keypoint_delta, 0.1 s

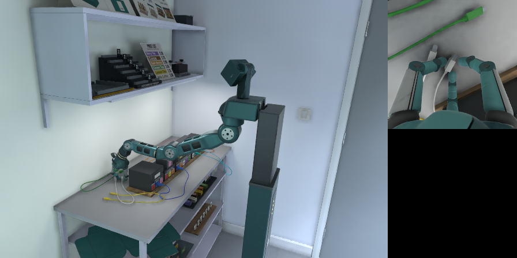R -407 813 1561, 3 97 25, 97 -9 21, 28, tips 0 -22 152, 20 11 152, -19 11 152. Base. Camera 1671, 1 30 95, 100 -4 0

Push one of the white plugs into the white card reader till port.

R500503500500501499500501499t500499500i500500500m500500501 B500500500
